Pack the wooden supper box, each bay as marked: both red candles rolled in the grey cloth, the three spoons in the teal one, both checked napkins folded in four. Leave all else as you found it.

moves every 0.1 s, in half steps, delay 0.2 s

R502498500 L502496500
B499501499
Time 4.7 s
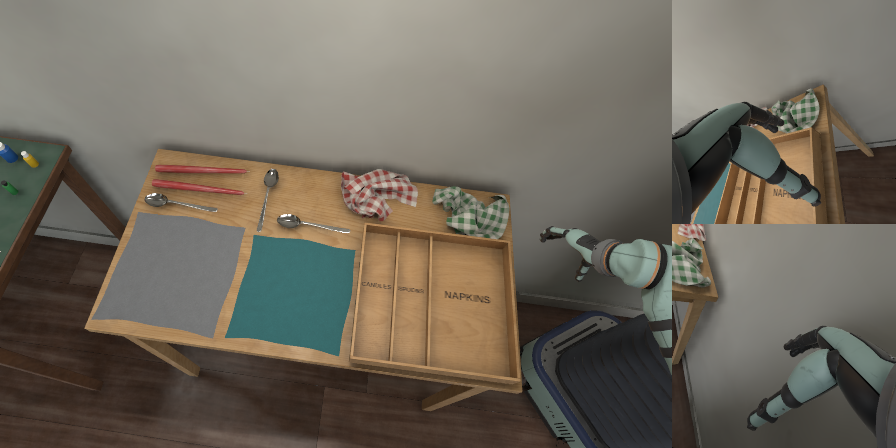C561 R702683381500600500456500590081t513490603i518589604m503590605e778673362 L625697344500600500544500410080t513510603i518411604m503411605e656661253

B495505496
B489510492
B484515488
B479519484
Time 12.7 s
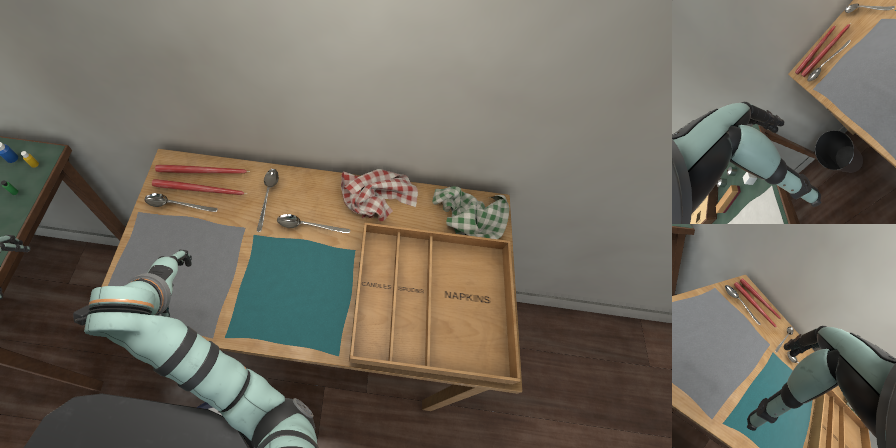C561 R435683318500600500512500599081t513490603i518589604m503590605e489673260 L351697330500600500488500401080t513510603i518411604m503411605e327661237

hold
hold
hold
R518506502502500500500 L519500508502500500500
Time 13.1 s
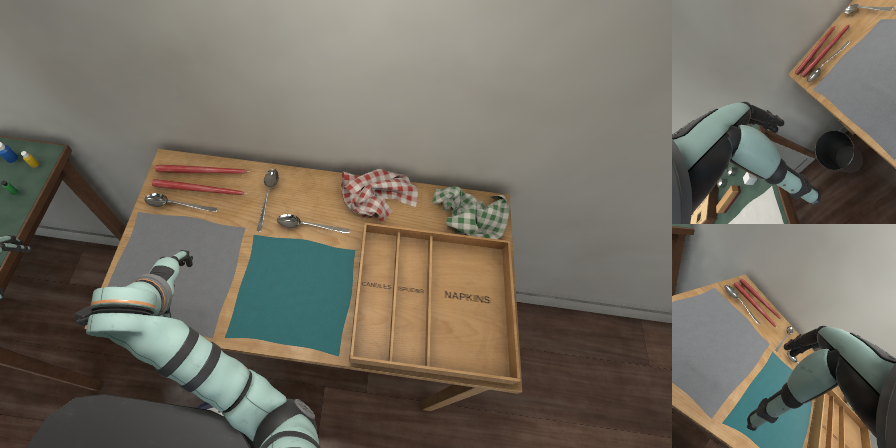C561 R436683318500600500512500599081t513490603i518589604m503590605e489673260 L351697330500600500488500401080t513510603i518411604m503411605e327661237

R540514506506500501500 L543502518506500501500t500493502i500504501m500502500
R557518509508500501500 L558502527508500501500t500498501i500502501
R567522510506500499500e574498501 L567502532506500499500t500495501i500505501m500505500
R571528512506500499500e582492499 L575504535506500499500t500495500i500506500m500505500
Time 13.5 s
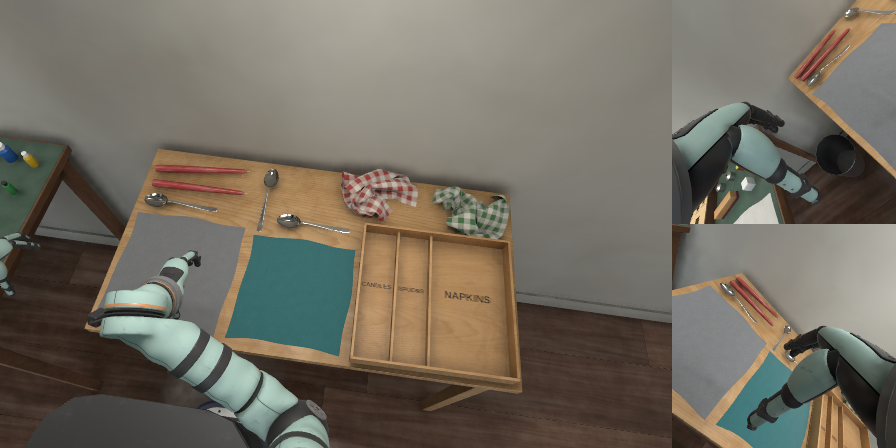C561 R443685320500600504512496599081t513490603i518589604m503590605e498674260 L359698334500600503488503401080t513507604i518414605m503412605e332665241

R575530515506500499500e587488496 L579506539508500499500t500496500i500505500m500505500
R577530513506500499500e587484492 L581506541508500499500t500497500i500504500m500505500
R579530513506500501500e587480488 L583506540508500501500t500496500i500505500m500505500
R579530513506500501500e582476485 L583504538506500501500t500493499m500505500
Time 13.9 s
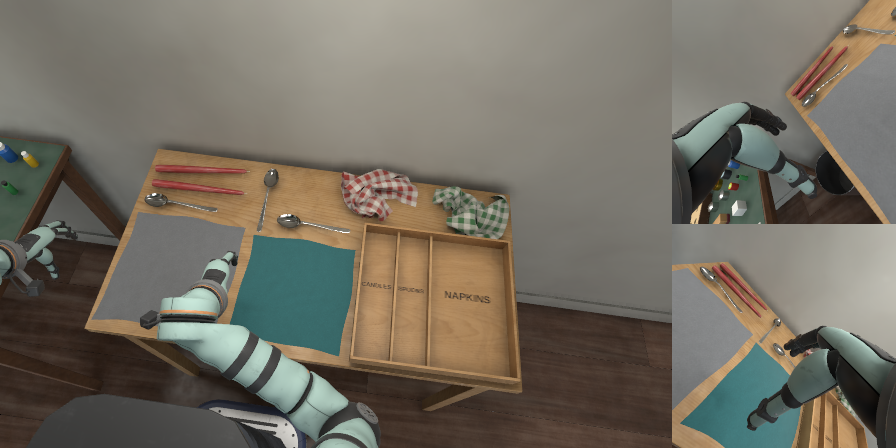C561 R457692322501600508512492599081t513490603i518589604m503590605e513672259 L374700342501600507488508401072t513504604i518419605m504417605e340670247

R575528511506500501500e574472485 L579504537506500499500t500493499i500504500m500505500
R567524510506500499500e562472483 L571504535508500499500t500497500i500504500m500505500
R559522509508500499500e552476485 L562504528508502499500t500495500i500505500m500505500
R548518506508502499500e539480485 L548502522508502499500m500505500
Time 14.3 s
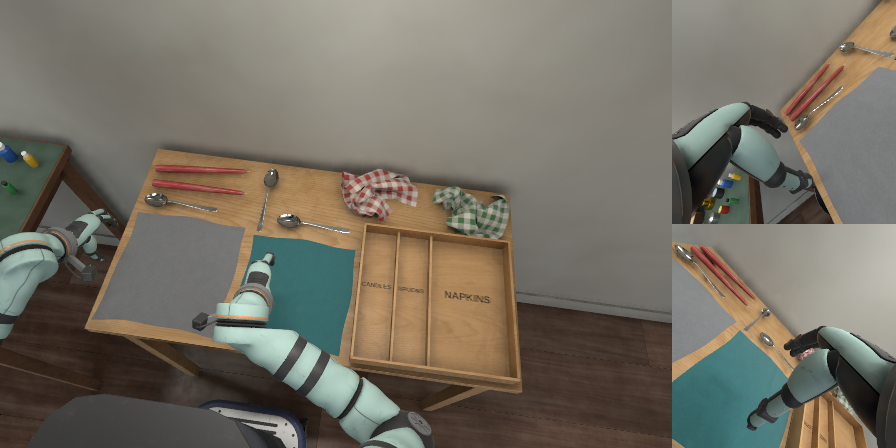C561 R476699326502599513512487598081t513490603i518589604m503590605e534666255 L393702352501599513488513402058t513496605i518425605m504424605e356676259

R534512503506502501500 L535502515506500499500i500504500m500505500
R518504502504500500500 L519498508t500496500i500504500m500505500
L504498500502500500500t500494500i500505500m500502500
Lt500499500i500502500m500502500
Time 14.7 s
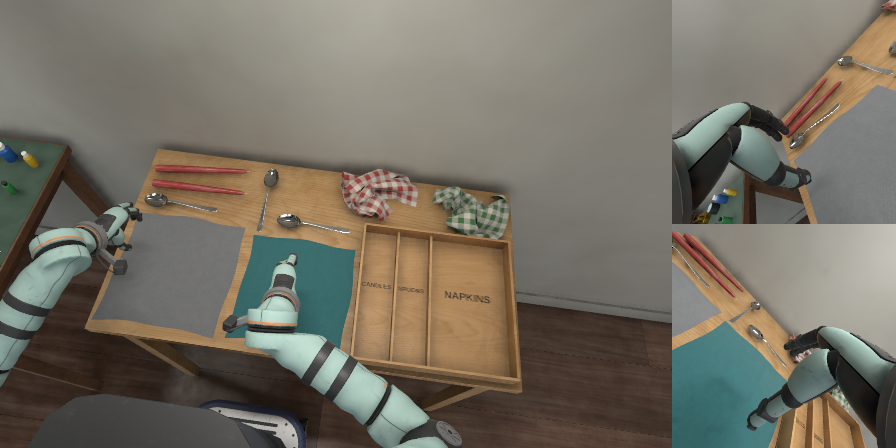C561 R484703328502598517513483598081t513490603i518589604m503590605e540662252 L402703356502599517488517402049t513492605i518430605m504430605e361676262

R498498498 Lt500494500i500504500m500503500
Lt500501500i500499500m500501500
hold
L500496496
R498494496 L500494496
